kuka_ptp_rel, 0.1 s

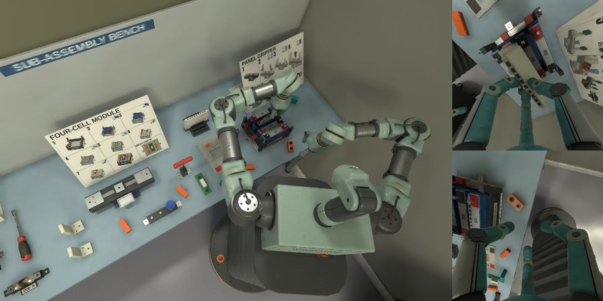R joints 94 33 -100 133 -133 97 53, 396 -103 171, 18 6 -98, -93 -30 -19, 52, tips 0 -34 147, 29 17 146, -29 17 146. L joints 85 19 -77 87 -139 121 60, 548 56 211, 6 -4 -100, 82 57 3, 15, tips 0 8 147, 13 -14 148, -15 -12 148. Torso joints 449. Base. Camera -121 347 1218, 41 -7 -91, 6 -99 10

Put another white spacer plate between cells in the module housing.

R: GRIP(51.7)
L: PTP_REL {A1 -0.53, A2 0.09, A3 -0.30, A4 0.33, A5 -0.40, A6 -0.41, A7 0.39}
L: GRIP(0.3)
L: SET_thumb({thumb_x 0.0, thumb_y 19.5, thumb_z 10.4})
L: SET_index({index_x 5.8, index_y -6.7, index_z 2.3})
L: SET_middle({middle_x -2.2, middle_y -6.1, middle_z 2.7})
